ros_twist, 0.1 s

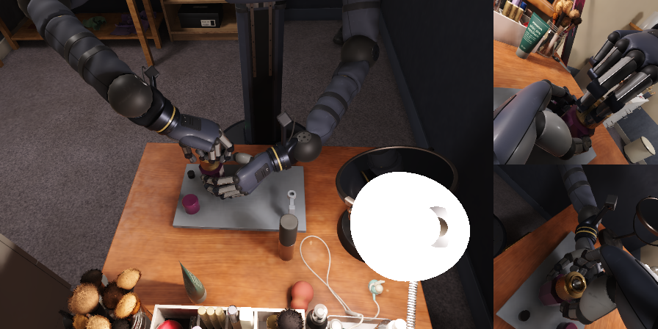R 509 -184 117, 0 0 -100, 0 100 0, 48, tips 15 15 124, 24 78 126, 7 78 125, -10 41 66, -22 39 60. L 511 -180 71, -40 -89 -23, -91 41 0, 46, tips 15 -15 124, 21 -76 125, 4 -76 125, -12 -76 122, -27 -71 109. Camera 991 -106 674, -63 1 -78, 8 100 -5

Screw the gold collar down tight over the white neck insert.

right_twist: {linear: {x: -0.003, y: 0.008, z: -0.001}, angular: {x: 0.02, y: 0.00, z: 2.06}}
right_gripper: {position: 0.048}
right_thumb: {thumb_x: 0.000, thumb_y: 0.000, thumb_z: 0.000}
right_index: {index_x: 0.000, index_y: 0.000, index_z: 0.000}
right_middle: {middle_x: 0.000, middle_y: 0.000, middle_z: 0.000}
right_ring: {ring_x: 0.000, ring_y: 0.000, ring_z: 0.000}
right_little: {little_x: 0.000, little_y: 0.000, little_z: 0.000}
left_twist: {linear: {x: 0.000, y: 0.000, z: 0.000}, angular: {x: 0.00, y: 0.00, z: 0.00}}
left_gripper: {position: 0.031}
left_thumb: {thumb_x: 0.000, thumb_y: 0.000, thumb_z: 0.000}
left_index: {index_x: 0.000, index_y: 0.000, index_z: 0.000}
left_middle: {middle_x: 0.000, middle_y: 0.000, middle_z: 0.000}
left_ring: {ring_x: 0.000, ring_y: 0.000, ring_z: 0.000}
left_little: {little_x: 0.000, little_y: 0.000, little_z: 0.000}
